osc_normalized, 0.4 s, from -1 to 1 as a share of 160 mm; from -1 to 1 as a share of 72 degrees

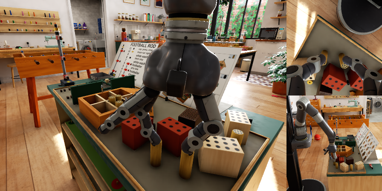R 396 -199 127, -1 4 -100, -43 90 4, 39, tips 0 -32 176, 30 125 157, 0 30 178, -30 125 157. Camera 186 -328 309, 67 65 -36, 69 -72 0

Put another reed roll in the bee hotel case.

[0.048, 0.112, 0.033, -0.001, 0.003, 0.023, 0.49, 0.000, 0.000, 0.000, 0.000, 0.000, 0.000, 0.000, 0.000, 0.000, 0.000, 0.000, 0.000]
